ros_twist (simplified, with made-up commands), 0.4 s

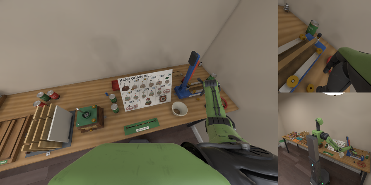R 525 -547 97, 0 0 -100, 35 -94 0, 23, tips 15 21 124, 15 73 125, 6 44 74, -10 40 66. Base. Head 0 58. Camera 119 -1 770, 53 0 -85, 0 -100 0

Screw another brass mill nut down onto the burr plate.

twist: {linear: {x: 0.000, y: 0.000, z: -0.068}, angular: {x: 0.00, y: 0.00, z: 0.00}}
gripper: {position: 0.023}
thumb: {thumb_x: 0.000, thumb_y: 0.000, thumb_z: 0.000}
index: {index_x: 0.000, index_y: 0.000, index_z: 0.000}
middle: {middle_x: 0.000, middle_y: 0.000, middle_z: 0.000}
ring: {ring_x: 0.000, ring_y: 0.000, ring_z: 0.000}
cmd_vel: {linear: {x: 0.000, y: 0.000}, angular: {z: 0.000}}
head: {pan: 0.00, tilt: 0.00}
